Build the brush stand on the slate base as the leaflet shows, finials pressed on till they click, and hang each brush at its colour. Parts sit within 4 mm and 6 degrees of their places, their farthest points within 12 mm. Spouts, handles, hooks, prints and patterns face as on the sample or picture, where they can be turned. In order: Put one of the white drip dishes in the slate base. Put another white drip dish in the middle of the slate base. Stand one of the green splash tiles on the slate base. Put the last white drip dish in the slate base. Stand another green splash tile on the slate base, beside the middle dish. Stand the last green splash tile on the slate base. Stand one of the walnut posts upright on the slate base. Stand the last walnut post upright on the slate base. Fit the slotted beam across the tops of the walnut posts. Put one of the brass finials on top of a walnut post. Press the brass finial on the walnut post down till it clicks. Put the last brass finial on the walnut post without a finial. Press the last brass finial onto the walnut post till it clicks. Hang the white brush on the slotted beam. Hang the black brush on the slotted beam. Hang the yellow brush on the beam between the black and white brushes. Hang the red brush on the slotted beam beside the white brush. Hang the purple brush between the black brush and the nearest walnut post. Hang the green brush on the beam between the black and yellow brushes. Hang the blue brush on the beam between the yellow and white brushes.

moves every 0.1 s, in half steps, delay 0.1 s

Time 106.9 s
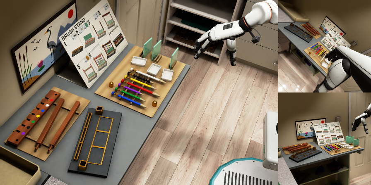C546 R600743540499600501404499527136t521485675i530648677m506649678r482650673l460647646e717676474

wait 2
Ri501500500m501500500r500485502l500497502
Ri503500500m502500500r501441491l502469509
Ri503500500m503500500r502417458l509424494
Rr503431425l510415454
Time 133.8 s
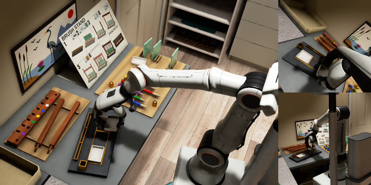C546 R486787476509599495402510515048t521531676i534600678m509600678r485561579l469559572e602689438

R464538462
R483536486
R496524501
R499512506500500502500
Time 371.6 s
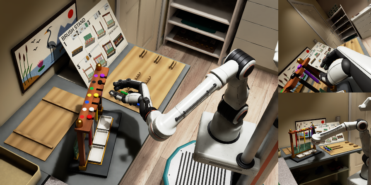C546 R492759502412527539541502591020t521546676i534587678m509587678r486557593l469556584e615721508

R515518541477494468500
R517518541477496468500
R516516543477496468500
R514518543477496470500
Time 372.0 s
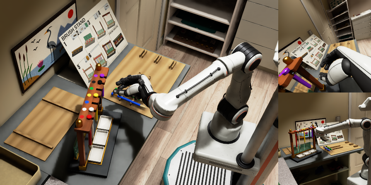C546 R496766511420553528538509592020t521546676i534587678m509587678r486557594l469556584e623719515

R512518542477496470500
R512520542477494468500
R514520545477494468500
R514522545477496470500
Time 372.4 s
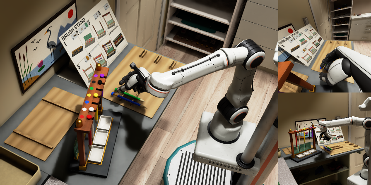C546 R499771519434574514537516591020t521546676i534587678m509587678r486557594l469556584e626718519

R512520544477496470500
R510522544479496470500
R510524544479496468500
R510524542479494468500
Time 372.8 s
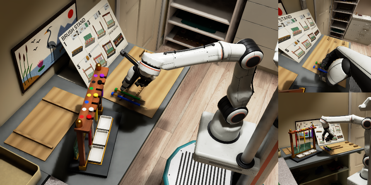C546 R502777527453588497539524589020t521546676i534587678m509587678r486557594l469556584e624718520

R512524542479494470500
R512528542478496472500
R509542537481496475500
R507554531487496478500
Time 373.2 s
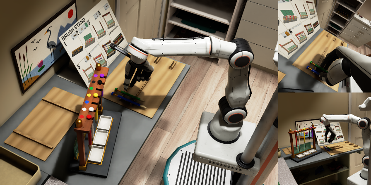C546 R506783535475595479542530586020t521546676i534587678m509587678r486557594l469556584e615720521

R504550517493498488500
R502534507
R504516501
hold
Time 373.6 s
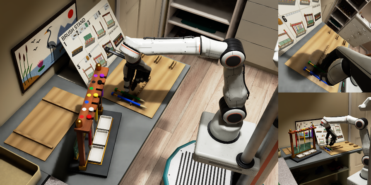C546 R507794539485595472543532584020t521546676i534587678m509587678r486557594l469556584e610721523

hold
hold
hold
R505510503500502500500t500501500i500499500m500498499
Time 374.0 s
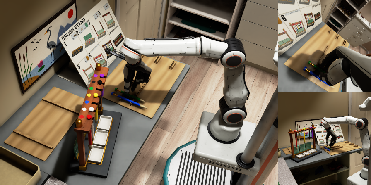C546 R507795539485595473543531585020t521546676i534587678m509587678r486557594l469556584e610721523

R507520504t500507498i499497499m499495498r500500498l501500499
R507530504500502500500t500502500i500499500m500498500r499500500l501500500
R503532503t501506498i499497499m500497499r500500498l501500498
R501528502t501510497i499495498m500495498r500500496l501500496
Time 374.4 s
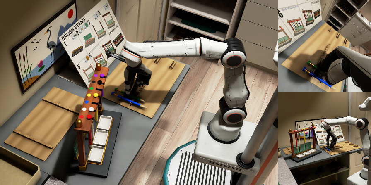C546 R508800540485595473544531584014t521550676i533585678m509584678r486557593l470556584e610721523

R502520500t500498501i500500501m500501500r500500501l500500501
R504510501
Rt499492503i501503501m500505502r500500503
R502500500m500502501
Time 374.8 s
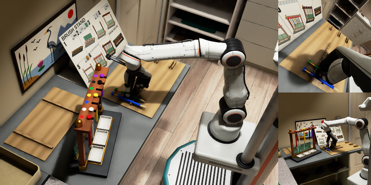C546 R508804540485595473544531584014t522549676i533585678m509584677r486557593l470556584e610721523

Rt500499500
hold
Rm500499500
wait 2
Rt500505500i500496500m500495500
Rm500495500
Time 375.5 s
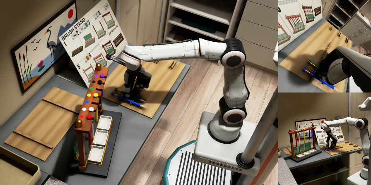C546 R508804540485595473544531584016t521548677i534585678m509585678r486557594l470556585e610721523

Ri500496500m500495500
Rt500499500i500496500m500499500
Rt500505498i499498499m500497498
Rt502517495i498494498m499492496r500501497l501500497
Rt503528490i498489496m499487494r500500496
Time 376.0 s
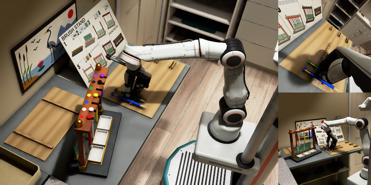C546 R508804540485595473544531584009t521551677i534580678m509581678r486557594l470556585e610721523

Rt503530488i498486495m499485493r500500496l501501496
R502490500r500500496l501501496
R502474500i497486494r500500496
R501452496501500502500m498484493r500501496l500501497
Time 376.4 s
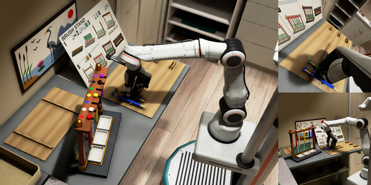C546 R508803540485595473544531584005t522554676i534580678m509580678r486557589l470557580e610721523

R503432488504500507500t503528489r500501496l500501497
R502428474509502515500
R502446457515504522500r500501496l500501497
R499464446520504530500
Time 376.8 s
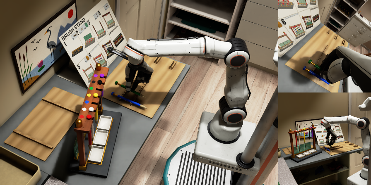C546 R508790537479595476543531585005t522554676i534580678m508580678r486558584l470558576e615720522

R500468442521502532500m500485492r499501497l500501497
R500468442521502532500
R499470444521504530500r499502498
R499472446520504530500
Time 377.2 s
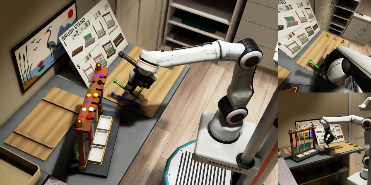C546 R506782525457590492539526589005t522554676i534580678m509580678r486559580l469559573e626718520

R499472444519504531500
R499470444519504531500
R497472444519502531500
R497474446519502531500
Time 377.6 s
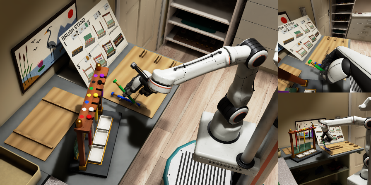C546 R504775513437577508536520591005t522554676i534580678m509580678r486560580l469559572e629718520

R497474446521504532500
R495474445521504532500
R495474445520502530500
R494474447520502530500
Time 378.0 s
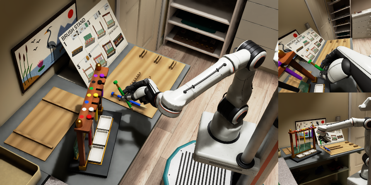C546 R502768502421558521535514593005t522554676i534580678m509580678r486560580l469559572e626718516

R494474449519504531500
R494476447521504532500
R494476449521504532500
R492476449521504532500
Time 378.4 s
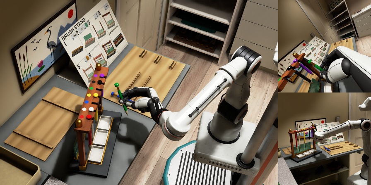C546 R501761490411535530534507594005t522554676i534580678m509580678r486560580l469559572e620720508

R490478450521504532500
R473482460518504527500
R448488479514502520500
R439494497507502512500
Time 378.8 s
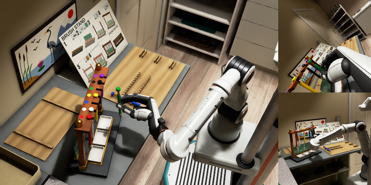C546 R497755479407509536536501593005t522554676i534580678m509580678r486560580l469559572e612724497

R451498506
R473500508
R492500508
hold
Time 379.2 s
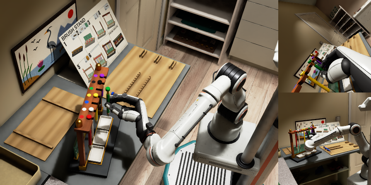C546 R487754478407503537537500593005t522554676i534580678m509580678r486560580l469559572e605728493

hold
hold
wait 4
R501498504
hold
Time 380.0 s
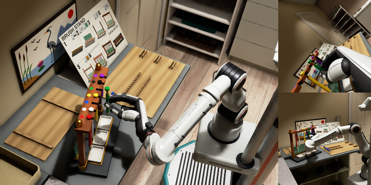C546 R487754479407503537537500593005t522554676i534580678m509580678r486560580l469559572e605728493

hold
hold
R496500501501498496500
R489500501501496494500
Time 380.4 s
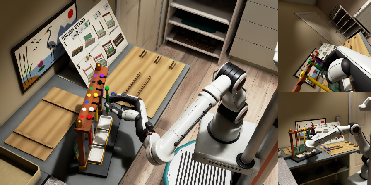C546 R486754479407503537537499593005t522554676i534580678m509580678r486560580l469559572e605728493

R483498504
R476498504
R474498506
R478498505
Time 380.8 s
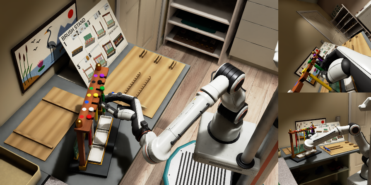C546 R482754479407505536535498593005t522554676i534580678m509580678r486560580l469559572e603728493

R484500504
R491502504
R497500503
R502500500
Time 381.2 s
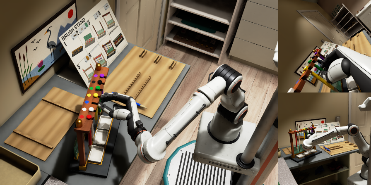C546 R478755480407505535535498593005t522554676i534580678m509580678r486560580l469559572e601730492

Rt502528489m498484492r500501499
hold
R501498502
hold
Rt501521492i498489496m500488494
Rt500507498i499496499m500496498
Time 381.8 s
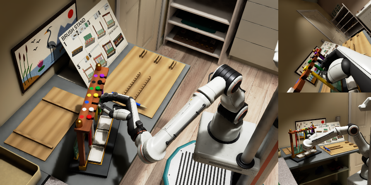C546 R478755480407505535535498594005t521554676i534580678m508579678r486561579l469559572e601730492

R501500502t500499500i500501500m500501500
Rt500499500i500501500m499501500
Rt500499500i500502500m500502500
Rt500499500i500502500m500502500
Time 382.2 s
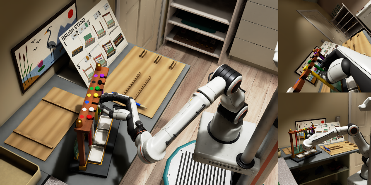C546 R478755480407505535535498594009t521551676i534582678m508581679r486561579l469559572e601730492

Rt500495500i500506500m500506500r500499502l500499502
hold
R506498501i500503500r500497509l501497507
R519498498r500498506l501499504
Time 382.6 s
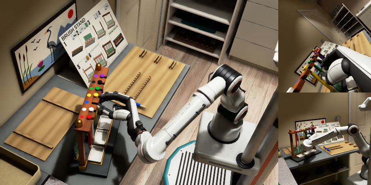C546 R478755480407505535535498594019t521547676i534587678m508587678r486559581l469558574e601730492

R533498500499500498500m500500499l501498508
R543502511495498488500r500500503l501499506
R543508525488498481500
R534514539482500473500r500500503
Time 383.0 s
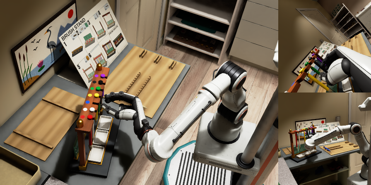C546 R485756481407511534534499594020t521546676i534587678m508587678r486557589l469555583e605727495

R520518546481500469500r500500503
R513518548480498466500r500500503
R515516549480498466500r500500503l500500501
R517516549480498466500
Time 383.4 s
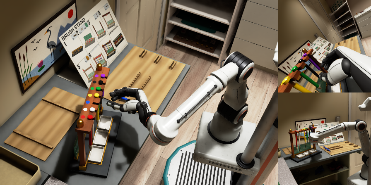C546 R490762490412537529534505594020t521546676i534587678m508587678r486557592l470556584e613722504

R515518549480498466500
R512518550480498466500
R512518550479498468500l501500500
R512518550480500466500
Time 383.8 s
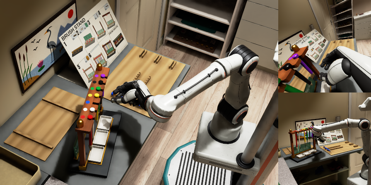C546 R493768500424562520534511593020t521546676i534587678m508587678r486557594l469555585e618720511

R512518550481500467500
R512520552481498467500
R512520552479498468500
R510520552479498468500
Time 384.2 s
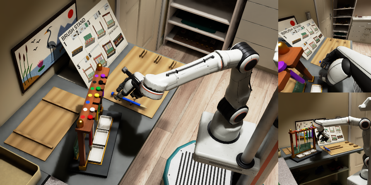C546 R496774510442581508536517592020t521546676i534587678m508587678r486557594l470556585e620719515

R510522550481498469500
R510524550481498467500
R510524552481498467500
R508524551481498469500
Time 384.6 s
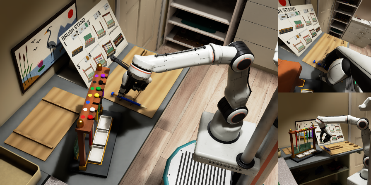C546 R500779520464593493539522589020t521546676i534587678m508587678r486557594l470556585e615720517

R508528551481500469500
R507542545484500473500
R508554535489498479500
R505546520495498488500
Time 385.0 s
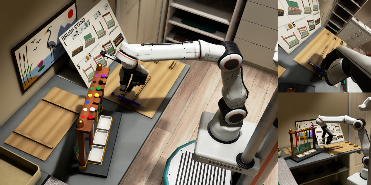C546 R502788530484597480544525587020t521546676i534587678m508587678r486557594l470556585e606722519

R504532507499500496500
R504516501
hold
R502498500
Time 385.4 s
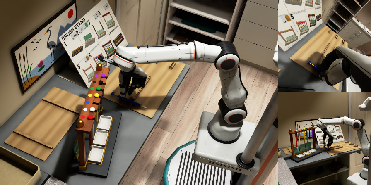C546 R503795531489597478544524586020t521546676i534587678m508587678r486557594l470556585e603723520

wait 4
R502498500
hold
hold
R506510499500502502500t500501500
R508522500t501508498i499496499m500497499r500500498l500500498
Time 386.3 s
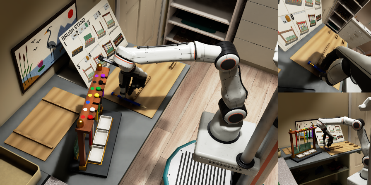C546 R503795531488597479544524586020t521546676i534587678m508587678r486557594l470556585e603723520

R506530499t500502500i500499500m501500500r500499500l500500499
R504530501t501508498i499496499m500496499r500500498l500500498
R502528500t499497501i501500501m500499501r500500501l500500501
R501520502t500503500i500499500m500498500r500501500l501500500
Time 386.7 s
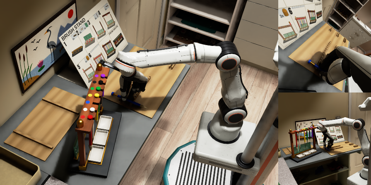C546 R504802531487597479545525586011t522553675i533584677m509585677r486557592l470556583e604723520

R502512500t500501500r500501498l501500498
Rt500497501i500501500m500501500r500500501l500500501
Ri500501501
Rm500501501l500500502
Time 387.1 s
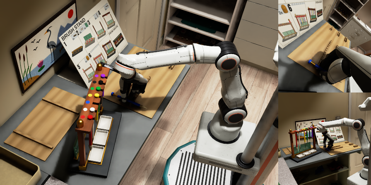C546 R504804531487597479545525586013t522551676i534585678m509585678r486557593l470555584e604723520

hold
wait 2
Rt500506500i500493500m500494500
hold
Rt500506500i500498499m500499499
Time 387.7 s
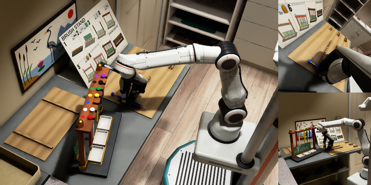C546 R504804531487597479545525586011t522551677i534583679m509583679r486557594l470556585e604723520

Rt500502499i500496499m500498499
Rt501513496i499491497m500493497r500500498l500500498
Rt502523491i497485495m499487495r500500496l501500496
Rt503531487i496482493m499485493r500500496
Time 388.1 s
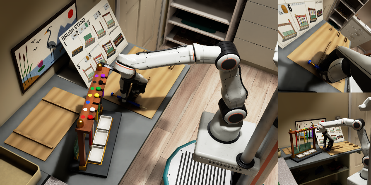C546 R504804531487597479545525586007t522553677i534581679m509581678r486557593l470556584e604723520

Rr500500496l501501496
R502490500r500500496l501501496
R502474500r500500496
R503454497501500502500m498485493r499501496l500501497
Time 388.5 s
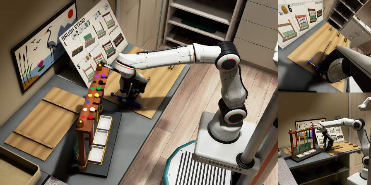C546 R504803531487597479545525586005t521554676i534580678m510581678r486557587l470557578e604723520

R504434491502500507500t504530488r499501496l500501497
R504430474507502514500
R504444451513502522500r500501496l500501497
R503460437520502528500
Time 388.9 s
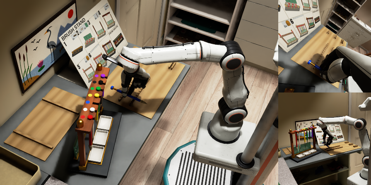C546 R503789527480596483544525587005t521554676i534580678m508580678r486558583l470558575e608722519

R504466435521502532500
R501468436519502531500r499502499l500501499
R501468436519502531500
R501468436519502531500
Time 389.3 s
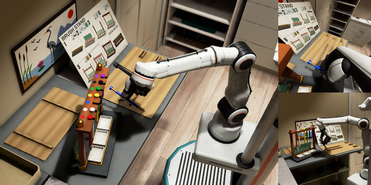C546 R502782513458591499540520590005t521554676i534580678m508580678r486559580l469559573e617720516

R501470436517502531500m500486493r500502499
R501472436518502529500
R501472438518502529500
R499472438519500531500
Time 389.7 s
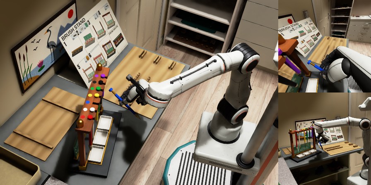C546 R501774499438577512537515592005t521554676i534580678m510580678r486561579l469559572e620719514

R499472438519500531500
R499472438519502531500
R499472438519502531500
R497474437519502531500
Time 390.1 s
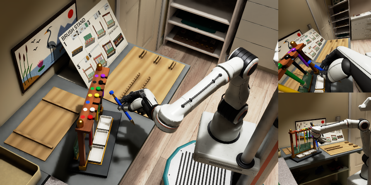C546 R500767486422558524535510593005t522554676i534580678m510580678r486561579l469559572e618721508

R496474441519502531500
R496476441519502531500
R496474441519502531500
R494476441519502531500
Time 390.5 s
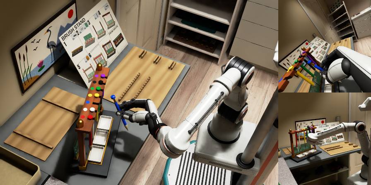C546 R498760472412534532535504593005t522554676i534580678m510580678r486561579l469559572e613724498

R490476440519502531500
R474480454518502527500
R448488477512500517500
R439494495506500510500
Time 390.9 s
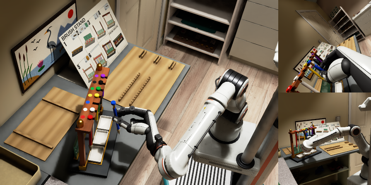C546 R494754461407511536536499593005t522554676i534580678m510580678r486561579l469559572e606730486

R453498505503500505500
R475500508
R490498508
hold
